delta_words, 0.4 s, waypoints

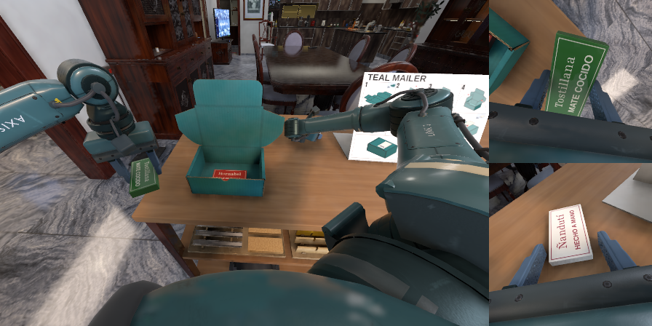R 298 390 636, 61 47 63, 73 -2 -69, 76. L -249 288 283, 0 100 1, -90 0 -44, 55. Base. Head -32 42. Camera 1225, 0 67 74, 100 0 0

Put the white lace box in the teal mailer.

R right 4 up 3 away 5 tipnear 4 tipleft 4 open 1 L away 1 tipaway 0 close 9 B500500500 E501500
